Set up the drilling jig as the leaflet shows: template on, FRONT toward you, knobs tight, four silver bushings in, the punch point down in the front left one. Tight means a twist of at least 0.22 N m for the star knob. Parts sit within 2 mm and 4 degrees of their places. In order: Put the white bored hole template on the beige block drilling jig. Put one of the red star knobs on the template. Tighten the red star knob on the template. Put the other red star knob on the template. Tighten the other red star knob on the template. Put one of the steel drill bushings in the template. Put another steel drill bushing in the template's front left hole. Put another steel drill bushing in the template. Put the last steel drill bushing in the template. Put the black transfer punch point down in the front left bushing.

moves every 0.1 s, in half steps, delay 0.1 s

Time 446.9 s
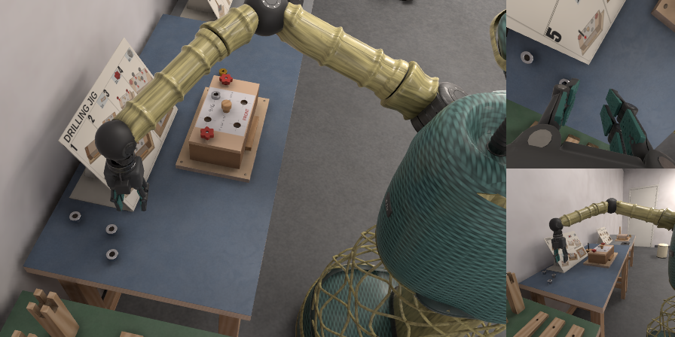C552 R441747409501600500600499504048e522661497

R454542404e465542400
R463542420e474540414
R472544441e481540436
R481538465
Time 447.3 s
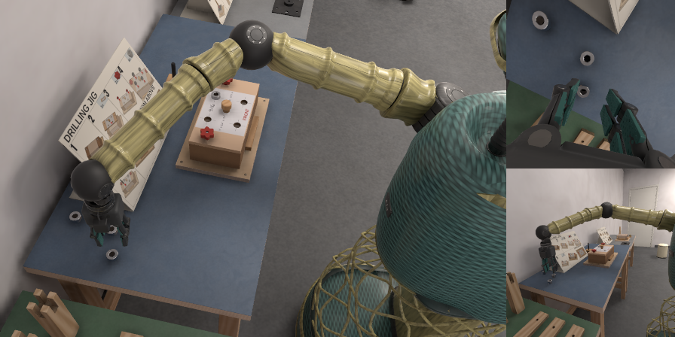C552 R432756390501600500600499504048e514670475

R492532488
R498518502
hold
R500502500
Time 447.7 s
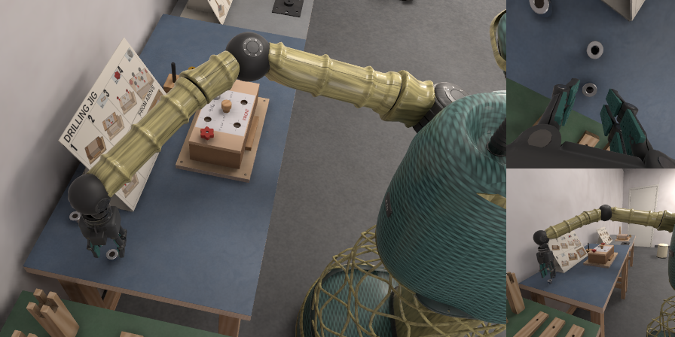C552 R431762387500600500600500504048e513675469

hold
hold
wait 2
R500500502
hold
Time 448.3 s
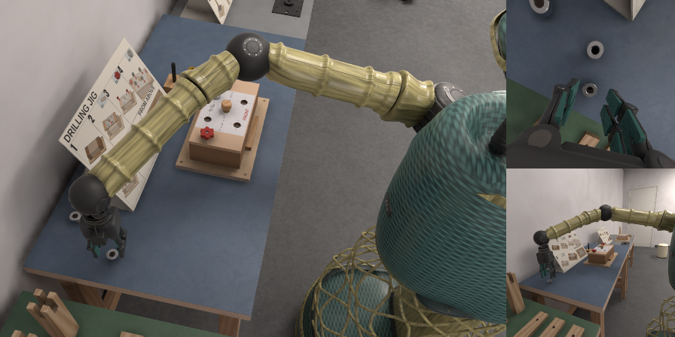C552 R431762387500600500600500504048e513675470

hold
hold
R498512500
R498526500
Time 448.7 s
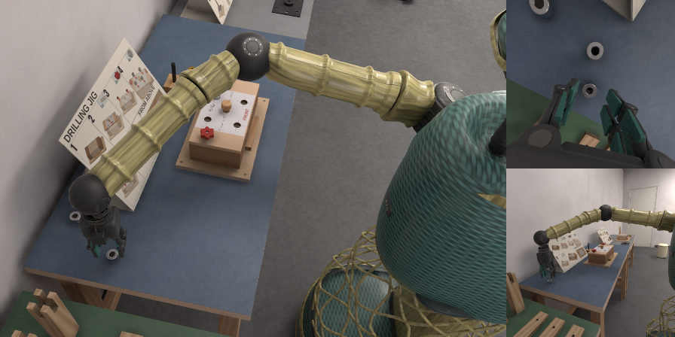C552 R430762387500600500600500504048e513675470

R500536498
R500538498e495524497
R500530500
R500518500
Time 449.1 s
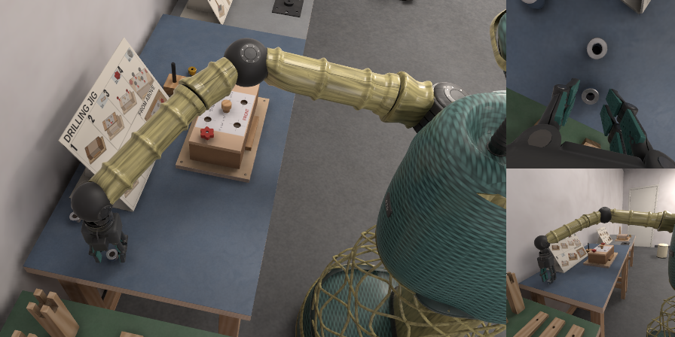C552 R430770387500600500600500504048e512678469

R500508500
hold
hold
R500500500500500498460
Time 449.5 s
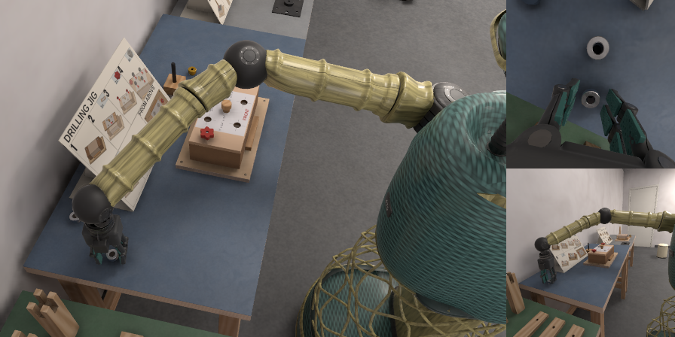C552 R430771387500600500600500504048e512680469

R502500498500500498460
R500500498500500500460
R500498500500500500490
R500496500500500500490
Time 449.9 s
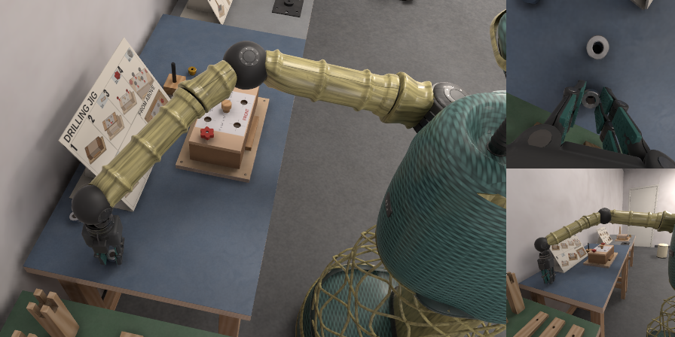C552 R430772387500600500600500504027e511680468

R503486503500500500490
R510474508
R533462528e513466550
R557456548e521454579
